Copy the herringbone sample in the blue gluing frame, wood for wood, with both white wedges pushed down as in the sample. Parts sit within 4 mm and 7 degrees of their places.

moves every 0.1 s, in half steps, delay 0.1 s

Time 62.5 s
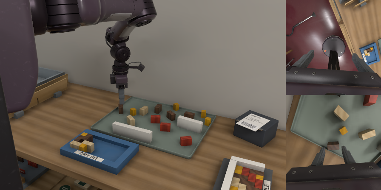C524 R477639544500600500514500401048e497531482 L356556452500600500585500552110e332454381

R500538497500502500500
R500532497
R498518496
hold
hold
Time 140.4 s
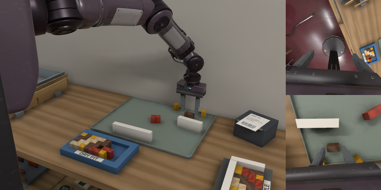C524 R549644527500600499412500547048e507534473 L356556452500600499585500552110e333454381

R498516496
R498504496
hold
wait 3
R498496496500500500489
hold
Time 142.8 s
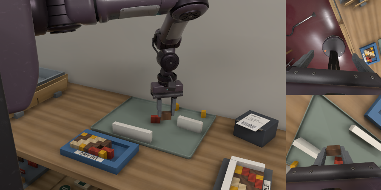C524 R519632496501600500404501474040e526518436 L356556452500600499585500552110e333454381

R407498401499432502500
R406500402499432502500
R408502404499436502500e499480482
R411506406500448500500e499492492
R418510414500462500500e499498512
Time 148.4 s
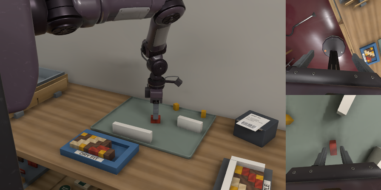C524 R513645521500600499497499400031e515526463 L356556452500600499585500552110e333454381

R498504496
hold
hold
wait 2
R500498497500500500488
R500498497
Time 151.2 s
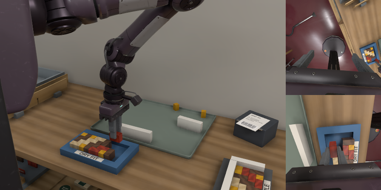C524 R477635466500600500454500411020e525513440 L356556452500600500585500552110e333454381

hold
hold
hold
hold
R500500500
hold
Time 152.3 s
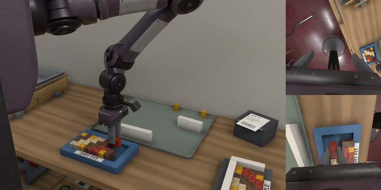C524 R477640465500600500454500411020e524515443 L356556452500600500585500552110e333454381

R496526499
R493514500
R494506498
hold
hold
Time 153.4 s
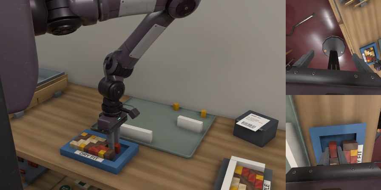C524 R475645466500600500454500411025e522518449 L356556452500600500585500552110e333454381

hold
R502496497
R502480497
R503466500
R510472513
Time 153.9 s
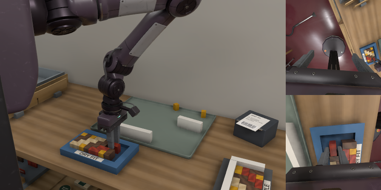C524 R476642466500600500454500411025e523517448 L356556452500600499585500552110e333454381

R515488527
R519498535
R517506533
R511522519
R501532498
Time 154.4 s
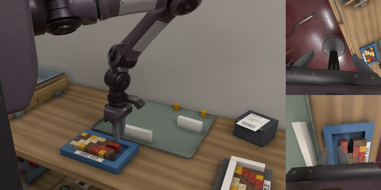C524 R480641474500600500454500411025e523516446 L356556452500600499585500552110e333454381

R493520482
R488504473
R488498473
R491498483
R498500496
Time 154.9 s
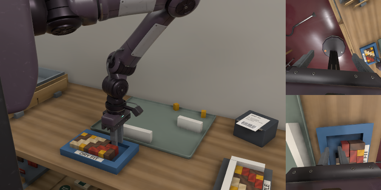C524 R478645469500600500454500411024e522518449 L356556452500600500585500552110e333454381

R502496504
R504476505e510496475
R502458504e511488466
R500468497e506490479
hold
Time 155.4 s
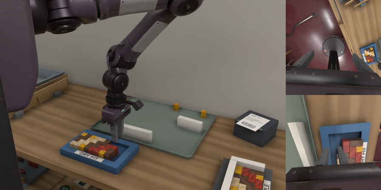C524 R478640471500600500454500411025e524516445 L356556452500600500585500552110e333453381

R498498499
hold
hold
hold
R515482507500498500507
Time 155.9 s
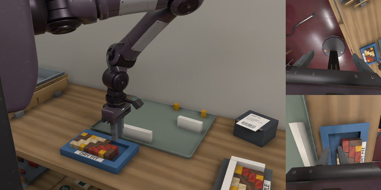C524 R478639471500600500454500411025e524516444 L356556452500600499585500552110e333454381

R535466520
R563476539503494500500
R588492556504490498500
R600498564508490496500e501496488
R603498567512490494500e501498488
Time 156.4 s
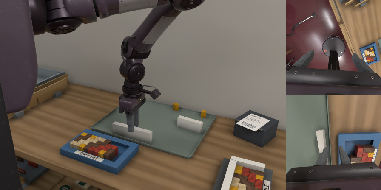C524 R495635482501600502460502409032e525512438 L356556452500600500585500552110e333454381

R603498567515490494500e500498497
R601496565515490494500e499502504
R601496565515490494500e499506512
R598498566516490495500e499512514
R600498567516490495500
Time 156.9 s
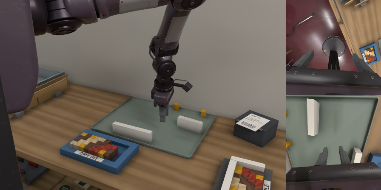C524 R523635501505599515469516406032e525512437 L356556452500600500585500552110e333454381

R601496565516492495500
R600496564514492495500
R600498564512490497500
R593502559508492496500
R585502553
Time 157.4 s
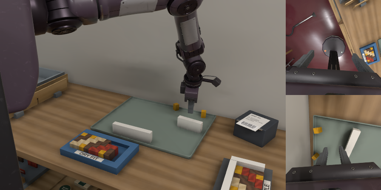C524 R552635520506596528478529407032e523517447 L356556452500600500585500552110e333454381

R569504545
R551502532
R525500514
R504496501
hold
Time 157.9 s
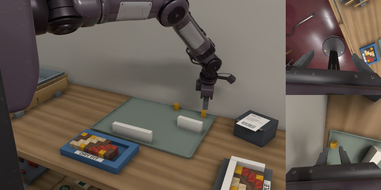C524 R566636530506596528479529407032e517526461 L356557452500600499585500552110e332454381

hold
hold
hold
R497498498500498500500
hold
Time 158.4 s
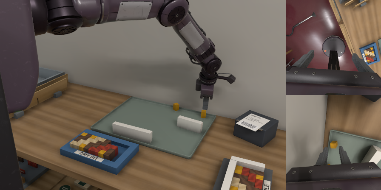C524 R566636530507596529479529407032e517526461 L356556452500600500585500552110e332454381

hold
R502510501
R502526507
R500534510500498500500
R500532510
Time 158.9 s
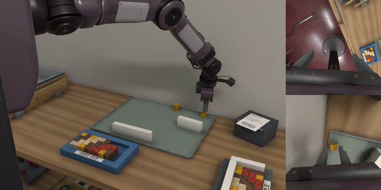C524 R566641532506596529480529406032e514529464 L356556452500600500585500552110e332454381

R498530506
R498526503
R498514499
hold
hold
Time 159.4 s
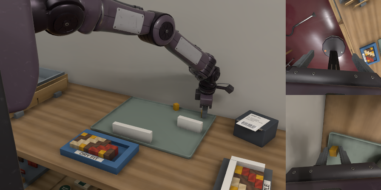C524 R567648534506596528481529406032e509543467 L356556452500600500585500552110e332454381

hold
hold
hold
R495494496
R496492495
hold
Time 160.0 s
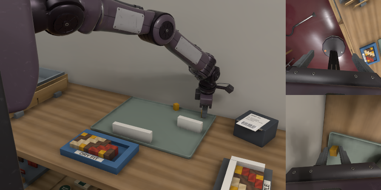C524 R566648534506596529481529406032e509542468 L356556452500600499585500552110e332454381

hold
hold
R495496496500500500482
hold
hold
hold
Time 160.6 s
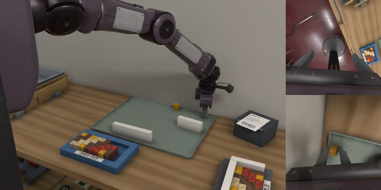C524 R566648534506596529481529406028e509542468 L356556452500600500585500552110e332454381

hold
hold
R498482499500500500492
R498456499e518450493
R493434492503502500500
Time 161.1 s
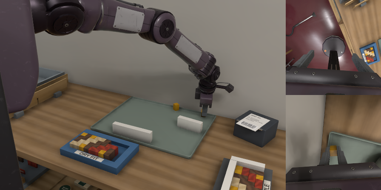C524 R566646534506596528481529406019e509540468 L356556452500600500585500552110e332454381

R479420481500502500500
R452434461496504502500
R418464439489506504500
R401486429486508505500
R395496427485510503500
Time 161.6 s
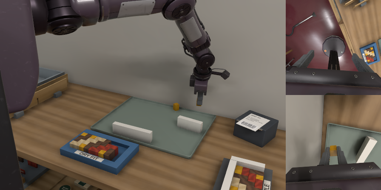C524 R556631526506596526477527406019e521519453 L356556452500600499585500552110e332454381

R395500424486512505500
R395500424486512505500
R393500423485510506500
R393502423485510506500
R393502423488512506500
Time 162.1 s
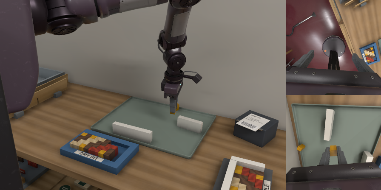C524 R527630506505599513468513406019e524511440 L356556452500600499585500552110e333454381

R395500424488512506500
R396500422488510506500
R395500424489510504500
R397504428492510504500
R401510431498508503500e499514514
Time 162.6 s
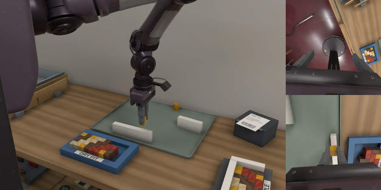C524 R498631484501600501458502409019e524508438 L356556452500600499585500552110e333454381

R415514440e498520519
R436516456
R459514471
R483506487
hold
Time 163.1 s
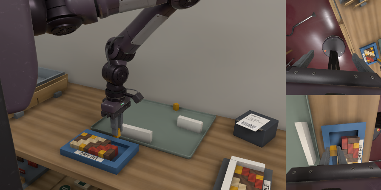C524 R478634471500600500454500411019e524512443 L356556452500600500585500552110e333454381

hold
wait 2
R500498497
R501500498
hold
R501500498
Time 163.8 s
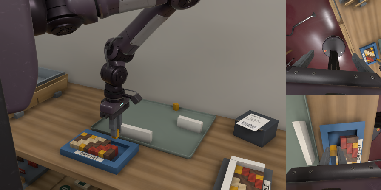C524 R477635470500600500454500411019e524512443 L356556452500600500585500552110e333454381

hold
hold
R500514497
R500530497
R498536499
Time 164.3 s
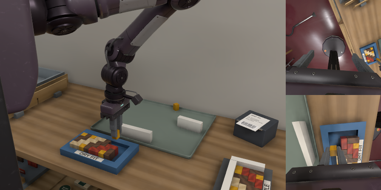C524 R478636470500600500454500411019e523513444 L356556452500600500585500552110e333454381

R497536498
R496526499
R493514500
R494506498
R497500498
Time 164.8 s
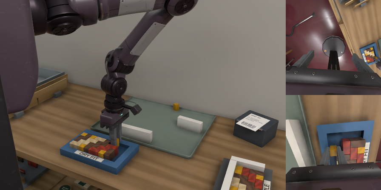C524 R477645471500600500454500411019e521517451 L356556452500600499585500552110e333454381

hold
hold
R498498499500500500510
R498498499500500500505
hold
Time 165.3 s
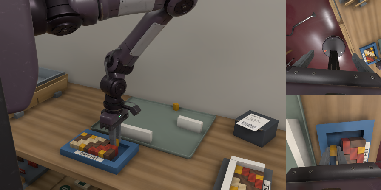C524 R476645471500600500454500411019e521518452 L356556452500600500585500552110e333454381

hold
hold
hold
R501496496
R501480496
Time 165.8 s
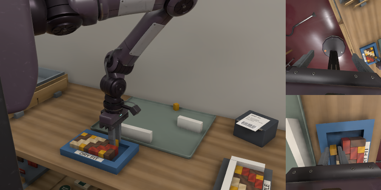C524 R476645471500600500454500411024e521518452 L356556452500600500585500552110e333454381

R503466500
R510472513
R515486527
R516498535
R516508535
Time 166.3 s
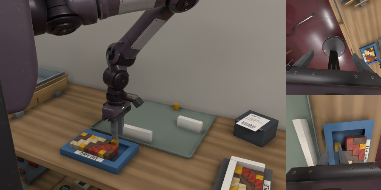C524 R479639475500600500454500411024e522515448 L356556452500600500585500552110e333454381

R508522519
R500532500
R493522482
R488504473
R488498473
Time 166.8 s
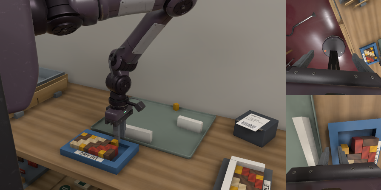C524 R479645477500600500455500411024e521518452 L356556452500600499585500552110e333454381

R492498481
R498498496
R502496504
R502476507
R503458502e512488469
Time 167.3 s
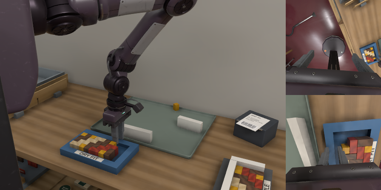C524 R479644475500600500455500411024e521517452 L356556452500600499585500552110e333454381

R501468498
hold
R500498497
hold
R502496501500502500507
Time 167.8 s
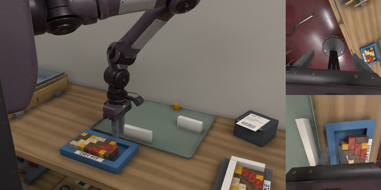C524 R479639476500600500454500411024e523515447 L356556452500600500585500552110e333454381

R509482512500504500500
R524468528501508498500
R547476557504518498500
R565492580505524496500
R573498592508526493500
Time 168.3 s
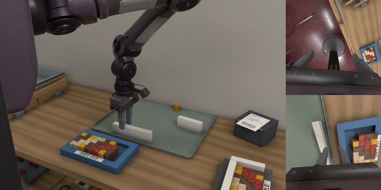C524 R487635486501600502445502416031e523514445 L356556451500600500585500552110e333454381

R575498596513528490500
R576498594514528488500
R576498591513526487500
R576496591514526485500
R576496591514528485500
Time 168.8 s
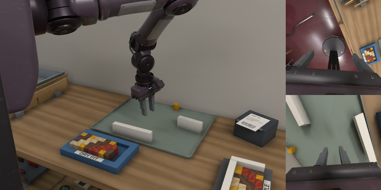C524 R508635513512599511427516434031e521517451 L356556452500600500585500552110e333454381

R578496593511528486500
R576498591509524485500
R571502585506518489500
R563502576502512497500
R550502559
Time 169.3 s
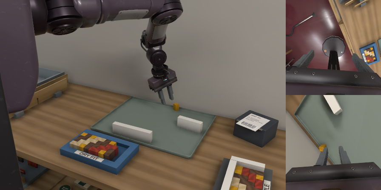C524 R528635539525596514416529454031e514526465 L356556452500600500585500552110e333454381

R537502544
R519500522
R504498505
R500496497501500498500
hold
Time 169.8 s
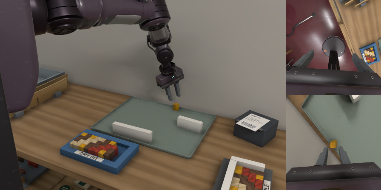C524 R535636548526596514416529455031e506533473 L356556452500600500585500552110e332454381

R500500497
R503516500e482510517
R506530502
R509532505
R510532500
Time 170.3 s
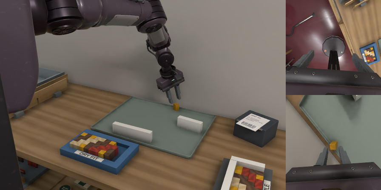C524 R536641549526596514416529455031e504535476 L356556452500600500585500552110e333454381

R508530499
R506526499
R504512498
R500500497
hold
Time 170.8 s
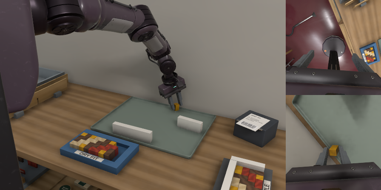C524 R539648550526596514416529455031e497542479 L356556452500600500585500552110e333454381

hold
hold
hold
R499496494
R498496493
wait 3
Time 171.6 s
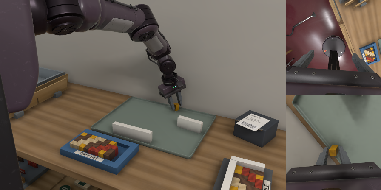C524 R538648549526596514416529455031e498542479 L356556452500600500585500552110e333454381

R499496494500500500482
hold
hold
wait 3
R501484498
R501458498
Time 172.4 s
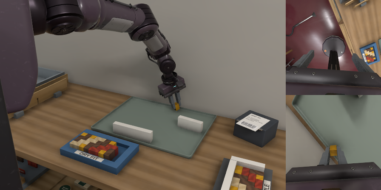C524 R538647549526596513416529455019e498541479 L356556451500600500585500552110e333454381

R496434489502498501492
R484422472499494502500
R465434448498488503500
R443464420495482509500
R429488405493478512500
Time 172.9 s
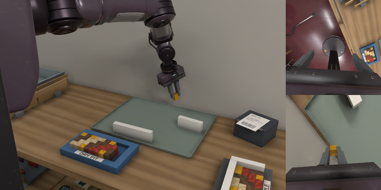C524 R535632544524596514418528450019e511528469 L356556452500600499585500552110e332454381

R424500396490474513500
R420502391487474513500e531474440
R420502388487474513500
R420500388487472513500
R421500383487472513500
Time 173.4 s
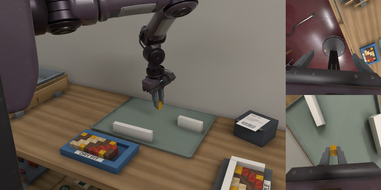C524 R514631516511599510430515431019e522518450 L356556452500600499585500552110e333454381

R421500386487474510500
R423502387488474509500e506486469
R424504389490476507500e505490474
R428508397494480505500e503492480
R437514408499486502500
